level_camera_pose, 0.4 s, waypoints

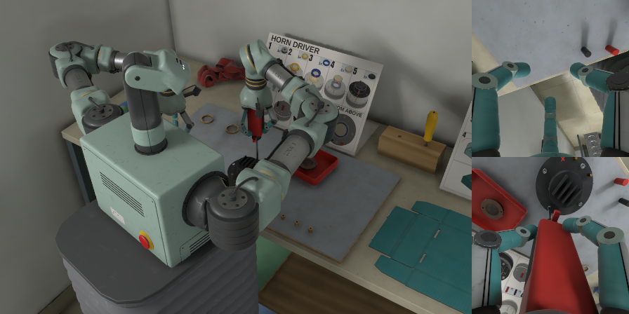R 10 995 1311, -2 100 2, -89 -3 46, 39, tips 0 -26 144, 30 9 145, -22 14 145. L -241 1040 1364, -1 100 0, 88 0 -48, 60, tips 0 38 146, 33 -19 146, -33 -19 146. Base. Camera 1986, -3 64 76, 100 5 0
R503749578498600502411497546039t500500500i500500500m500500500 L440760591499600500588500452060t500500500i500500500m500500500 B500500500

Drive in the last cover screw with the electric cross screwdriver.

R502751578498600501412497547025t500523489i461488479m529480480
